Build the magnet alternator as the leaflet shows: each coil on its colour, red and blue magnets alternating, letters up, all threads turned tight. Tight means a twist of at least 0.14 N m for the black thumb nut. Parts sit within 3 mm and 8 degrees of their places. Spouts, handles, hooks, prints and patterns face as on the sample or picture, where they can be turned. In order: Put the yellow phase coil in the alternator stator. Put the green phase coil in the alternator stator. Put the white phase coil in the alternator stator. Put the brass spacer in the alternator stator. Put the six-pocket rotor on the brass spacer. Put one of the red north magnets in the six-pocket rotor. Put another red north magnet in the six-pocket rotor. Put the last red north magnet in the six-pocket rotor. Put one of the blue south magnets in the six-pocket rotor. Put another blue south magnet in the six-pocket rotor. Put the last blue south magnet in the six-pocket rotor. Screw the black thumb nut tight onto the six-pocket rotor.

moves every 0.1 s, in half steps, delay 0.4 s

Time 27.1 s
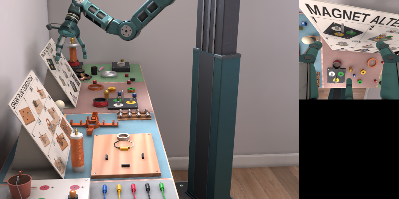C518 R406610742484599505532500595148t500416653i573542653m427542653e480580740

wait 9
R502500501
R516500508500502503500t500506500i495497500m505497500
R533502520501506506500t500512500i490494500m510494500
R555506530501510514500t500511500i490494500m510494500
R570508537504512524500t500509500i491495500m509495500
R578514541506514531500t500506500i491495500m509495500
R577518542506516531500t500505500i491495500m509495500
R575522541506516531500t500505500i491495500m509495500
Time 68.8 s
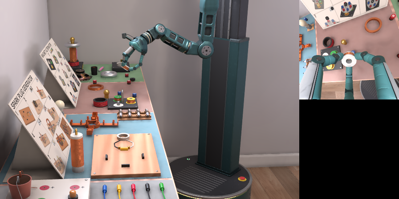C518 R474631772447583481549548573033t500475651i521512651m479512651e574616807

hold
hold
R486500486500498500500
R471500469500496500500
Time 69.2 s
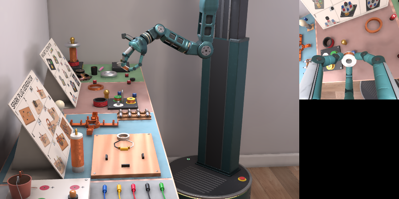C518 R474631772447583481549548573033t500475651i521512651m479512651e574616806

R456498446502492494500
R447498425504490485500
R449498414508488475500
R463498410511488468500
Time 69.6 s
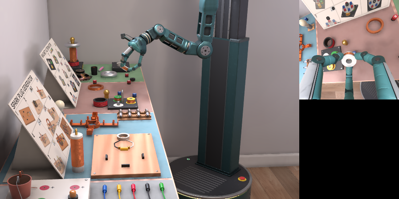C518 R471631769447583481548548574033t500475651i521512651m479512651e570616806

R480496408514486467500
R493500408515486469500
R507516413515486469500
R515534419518486468500
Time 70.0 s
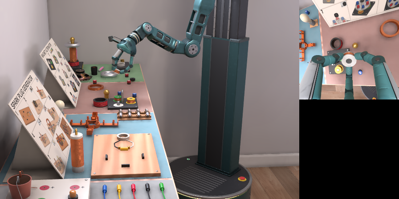C518 R462631752463591482549535580033t500475651i521512651m479512651e549611797

R522554430519488471500
R522566443515490476500
R519562458508492484500
R513544475504496493500
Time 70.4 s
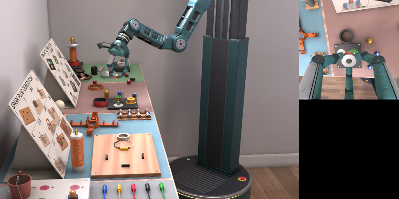C518 R463635734487599492546514588033t500475651i521512651m479512651e534601784

R509524489501498498500
hold
hold
hold
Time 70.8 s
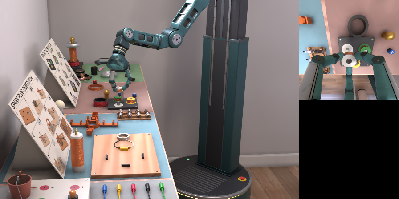C518 R467647725500600500542500591033t500475651i521512651m479512651e530596777

hold
hold
R497516497
R495532496
R497538497
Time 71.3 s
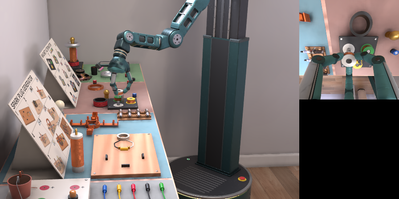C518 R468648724500600500542500591033t500475651i521512651m479512651e530596777

R500532500
R500528500
R502524501
R500524500
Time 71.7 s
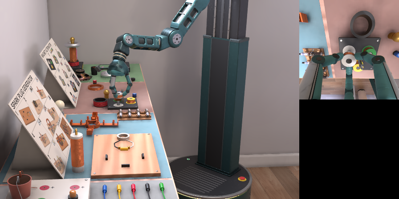C518 R467654724500600500542500591033t500475651i521512651m479512651e529596776

R500524500
R500514500
hold
hold
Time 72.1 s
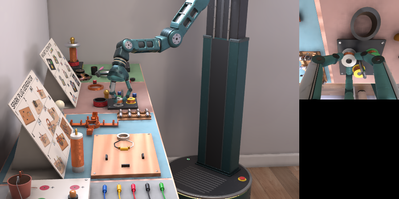C518 R467659724500600500541500591033t500475651i521512651m479512651e529595776

Rt500508497i490495496m510494496
R500500500500498500500t500503499i497498499m503498499
Rt500499500i501500500m499500500
Rt500499500i501501500m499501500
Rt500498500i501501500m499501500
Rt500498500i502501500m498501500
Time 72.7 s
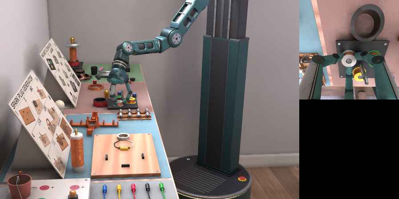C518 R467661724500600500541500591033t500475651i521512651m479512651e529595776

R500498500t500498500
R500482500
R500462503t500500501i500500501m500500501
R501436508496502505500t500502501i498499501m502499501
R503418518491504511500
R503414537486506520500t500504501i497498501m503498501
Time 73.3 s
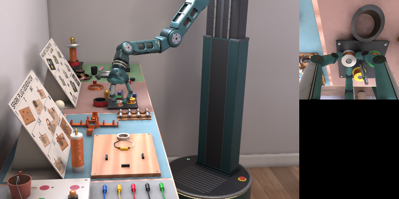C518 R467661724500600500541500591040t500471651i524514651m476514651e529595776

R504424558483508527500t500503499i496498499m504498499
R506440575481512529500t500501500i499499500m501499500
R507454583481514529500t500501500
R506466588481516529500
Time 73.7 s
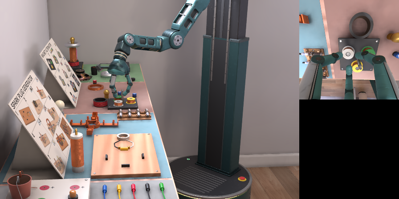C518 R467647726494600495542507590037t500473652i523513652m477513652e534601781

R506478588483518530500
R504486589485520531500
R505492592487520528500
R504496599491522524500
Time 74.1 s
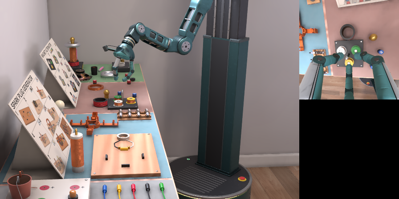C518 R467634742472595483546529584032t500475652i521512652m479512652e549610794

R503500606494524516500
R502502611499526507500
R502502608500528500500
R501502605503528497500
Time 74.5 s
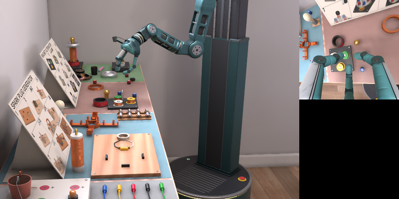C518 R468631761451584478549547573032t500476652i521512652m479512652e565615804

R503500601503528497500
R502500579503522497500
R501500555501516498500
R501500527
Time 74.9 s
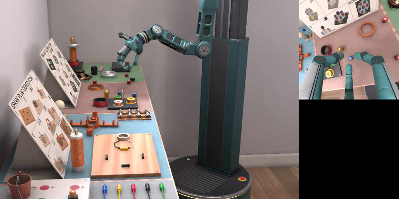C518 R468631784444582487560551562032t500476652i521512652m479512652e573616807

R501500508
hold
hold
B500500503
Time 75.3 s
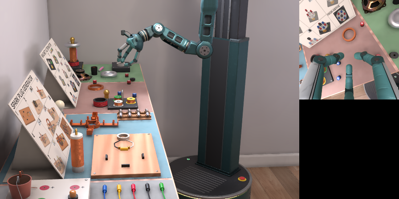C518 R468631799444582496569550553032t500476652i521512652m479512652e574616807

B500500515
B501500532
R500500497 B502500548
B503500561
R501500496 B503500569
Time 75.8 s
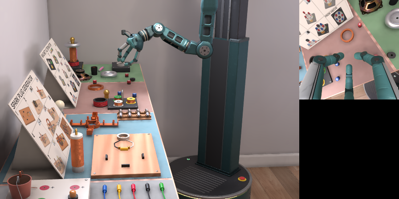C518 R468631799444583496569550553032t500476652i521512652m479512652e575616807

B503500573
B504500571
B504500565
B503500556
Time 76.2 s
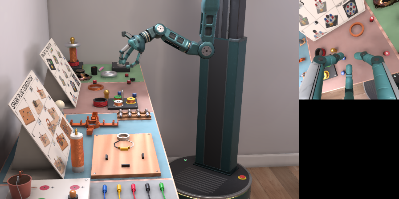C518 R472631781445583488560550563032t500476652i521512652m479512652e577616804

B503500543
R499500502 B502500526
B503500511
R497500503 B509500506
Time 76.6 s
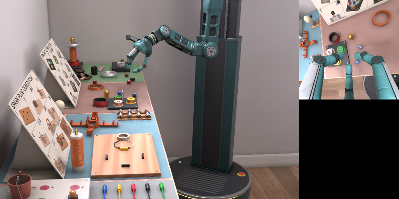C518 R482631758448583477547550573032t500476652i521512652m479512652e580616801

B521500511
B535501526
R499504489501500498500 B546502540
B555503546
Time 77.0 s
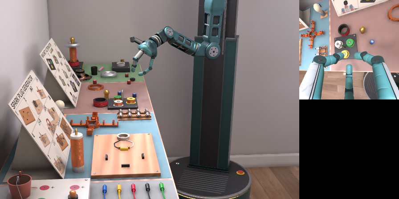C518 R486631750450583474542550576032t500476652i521512652m479512652e580616799

B561504549
B565504551
B565505549
B564505547
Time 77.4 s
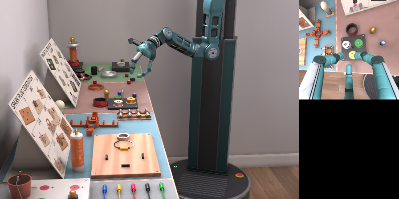C518 R486631731452583471538550578032t500476652i521512652m479512652e577616782

B559504542
B552504534
B542503527
B530503518
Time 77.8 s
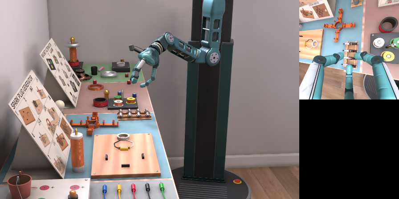C518 R492631691456583465527549583032t500476652i521512652m479512652e575616754

R498498509 B517502508
R498498509 B507502499
B506502489
B512502479
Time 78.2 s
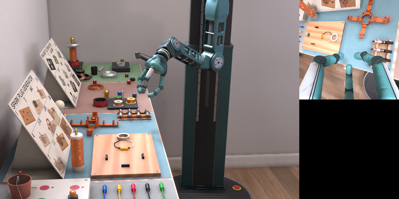C518 R500631662460583461518549585032t500476652i521512652m479512652e576616736

B520501467
B528501454
R498502493 B535500443
B540499432
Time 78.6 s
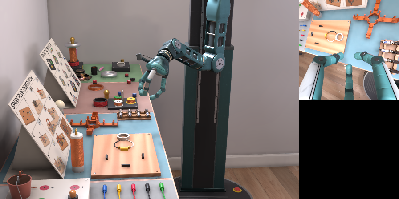C518 R499631660460583461519550585032t500476652i521512652m479512652e575616732

R496500502 B544498423
R497500503500502500500 B548497417
B552496413
B554496410
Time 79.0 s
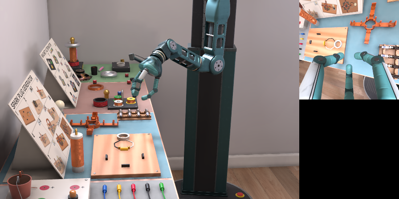C518 R488631656456583466529549582032t500476652i521512652m479512652e571616719

B554495411
B554495411
B553495414
B551495419
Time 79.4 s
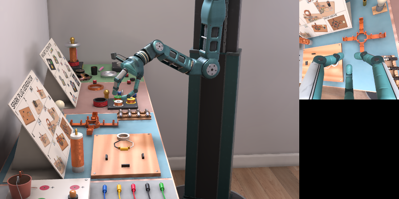C518 R466631659449583477547550573032t500476652i521512652m479512652e561616700

B547495425
B542496434
B537497445
B531497455
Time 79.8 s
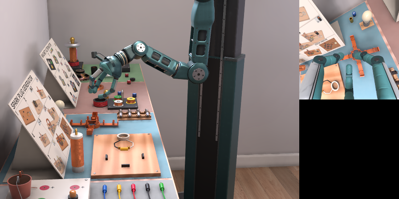C518 R444631666445583490563549560032t500476652i521512652m479512652e546616683

R502500501 B525498464
B517498476
R503498500 B510498487
R504498498500498500500
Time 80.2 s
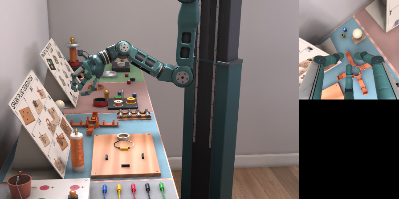C518 R428631675444583500573549547032t500476652i521512652m479512652e533616674

hold
hold
hold
hold
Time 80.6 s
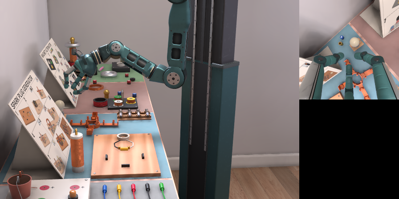C518 R422631678444583504576549542032t500476652i521512652m479512652e529616671

R485502490500498500500 B500500500
R470504483498496499500
R452510473497496487500
R439518467496498476500
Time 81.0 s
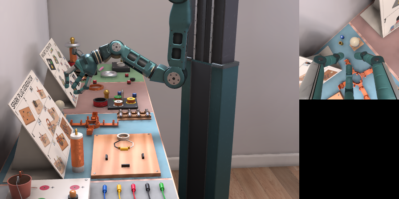C518 R423631678444583503576549543032t500476652i521512652m479512652e529616671

R436528465496500471500
R441538467496500471500
R456536474497500479500
R473528483498498490500
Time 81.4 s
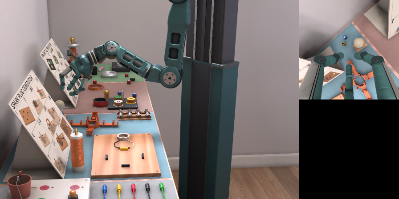C518 R416633674449586501577545544032t500476652i521512652m479512652e517615672

R488516493500498497500
hold
hold
hold
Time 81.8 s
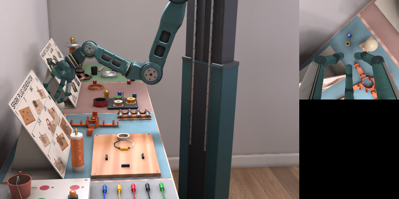C518 R405640667465594499584532543032t500476652i521512652m479512652e503611672

R489506501499500494500
R476512504500502487500
R465518508501502480500
R460524508500502472500
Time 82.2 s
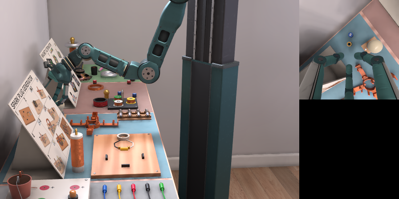C518 R404642667466594499584531544032t500476652i521512652m479512652e502611672

R458532507500502466500
R462540505501502467500
R476554504500502474500
R489564501501500483500
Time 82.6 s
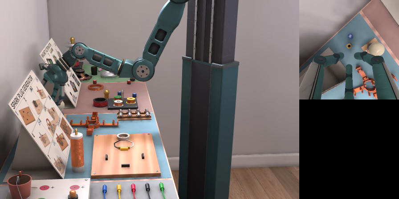C518 R399645668476597499588522543032t500476652i521512652m479512652e490606673

R499558502499500492500
R500542500
R502524501
R500508500
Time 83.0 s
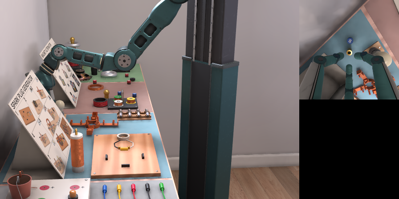C518 R393655669498600500591502542032t500476652i521512652m479512652e476596673

hold
hold
Rt500503500i498499500m502499500
Rt500508500i494496500m507496500
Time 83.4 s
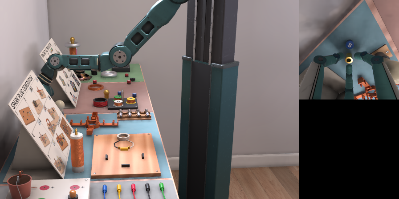C518 R393662669500600500591500542032t500476652i521512652m479512652e474595674

Rt500502500i499499500m501499500
Rt500505498i493496497m507496497
Rt500504500i497499500m503498500
hold
Rt500498501i503502502
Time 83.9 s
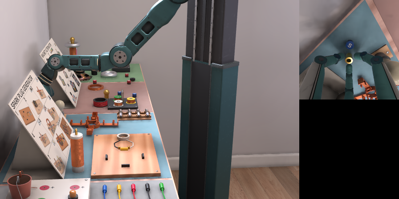C518 R393662669500600500591500542024t500480653i518511652m482511652e474595674

R500502500t500502498i496498498m503498498
Rt500507496i490494494m510495494
Rt500509496i489494494
Rt500506497i492496496m507496496
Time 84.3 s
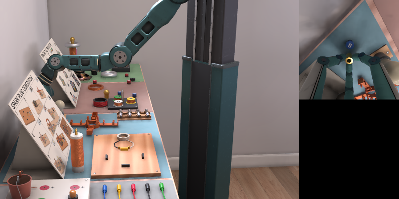C518 R393662669500600500591500542018t500483653i516509652m485509652e474595674

Rt500507497i491495496m508496496
hold
Rm508495496
Rt500507497i490494495
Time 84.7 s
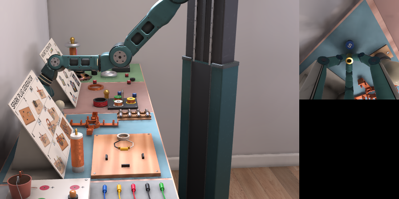C518 R393663669500600500591500542015t500484651i515509651m487508651e474595674

R500496500t500508496m509495495
R500482500
R500464500i489494494m510494495
R503446500502500501500t500508496
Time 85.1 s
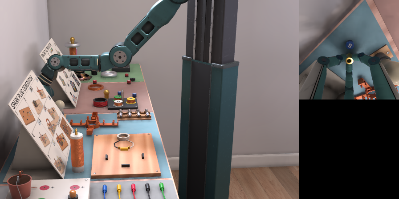C518 R393663669500600500591500542015t500484651i515509651m487508651e474595674

R507434504502500504500
R520422514501500514500t500509496i488493494m511494494
R535416526500500526500t500510495i487493493m512493493
R555426540502500533500
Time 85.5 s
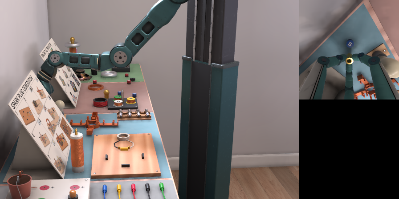C518 R393656669499600500591501542015t500484651i515508651m487508651e475596673

R569442549503498537500i487493493
R578460556506500536500
R580474561509502536500
R581486562510504535500
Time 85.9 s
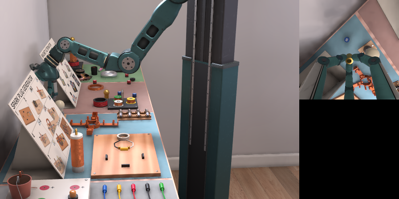C518 R399639674483598501589515542015t500484651i514508651m487508651e488604675

R581494562512504533500
R584498564512506526500
R586500566511508515500
R583500566508510496500
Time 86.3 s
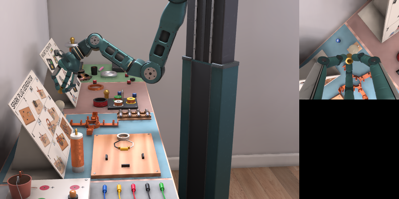C518 R415633686457590506583536543015t500484651i514508651m487508651e512614675

R580502563502512478500
R574502564498514467500
R571500564494514464500
R571500561489514463500
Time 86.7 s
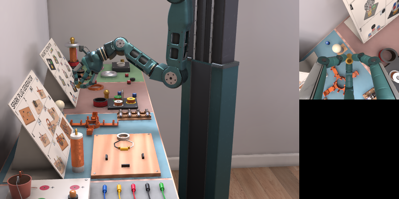C518 R433632700448584515580542542015t500484651i514508651m487508651e531616671

R571498561485514464500
R570498560484516466500
R568500559483518468500
R567508558482520472500
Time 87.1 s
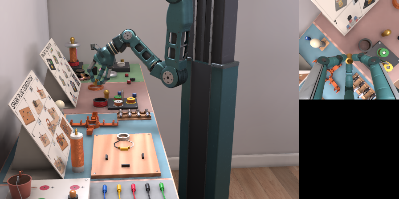C518 R449632713470594515592524532015t500484651i514508651m487508651e526616674

R562516554484522476500
R550522544488520483500
R534522528494514492500
R518516512
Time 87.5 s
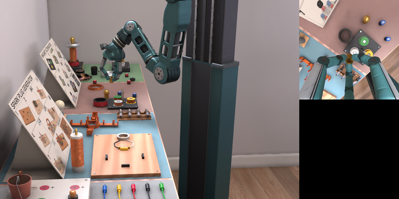C518 R464633725492600505598507519015t500484651i514508651m487508651e520614684

R506506502501502498500
hold
hold
hold
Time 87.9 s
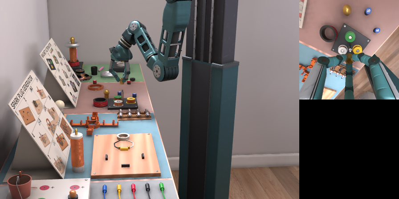C518 R472637732500600499600501509015t500484651i514508651m487508651e520614686

hold
R497514503
R496528505500498500500i486493492
R497532503
R499528502500498500500
